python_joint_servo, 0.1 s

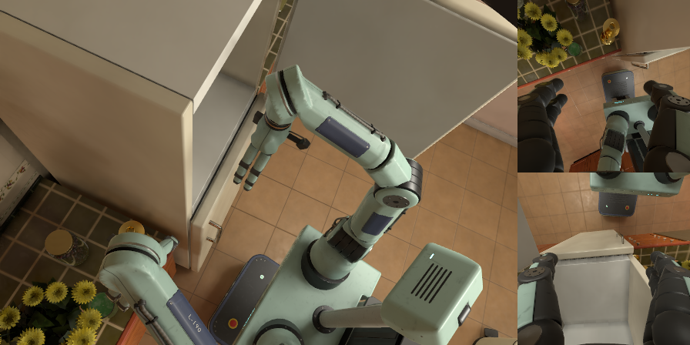R joints -80 17 -64 65 -65 148 -136, 420 -162 596, 0 0 -100, 0 100 0, 152, tips 0 -92 177, 15 90 178, -15 90 178. L joints -21 8 2 72 -63 127 57, 485 218 541, 7 -6 -100, -12 -99 5, 138, tips 0 81 177, 15 -79 178, -15 -79 178. Torso joints 537. Camera 329 263 1471, 8 -39 -92, -83 -53 16
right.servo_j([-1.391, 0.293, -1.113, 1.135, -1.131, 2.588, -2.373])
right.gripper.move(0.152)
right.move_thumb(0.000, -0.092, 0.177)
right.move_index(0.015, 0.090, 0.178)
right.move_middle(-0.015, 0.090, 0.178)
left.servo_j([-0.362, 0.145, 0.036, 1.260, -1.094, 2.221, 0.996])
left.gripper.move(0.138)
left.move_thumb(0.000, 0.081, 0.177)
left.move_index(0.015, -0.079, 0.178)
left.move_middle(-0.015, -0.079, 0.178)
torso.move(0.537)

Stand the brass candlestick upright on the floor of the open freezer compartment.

right.servo_j([-1.400, 0.272, -1.112, 1.137, -1.128, 2.580, -2.368])
left.servo_j([-0.301, 0.032, 0.027, 1.400, -0.897, 2.000, 0.960])
left.gripper.move(0.123)
left.move_thumb(0.000, 0.074, 0.177)
left.move_index(0.015, -0.069, 0.178)
left.move_middle(-0.015, -0.069, 0.178)
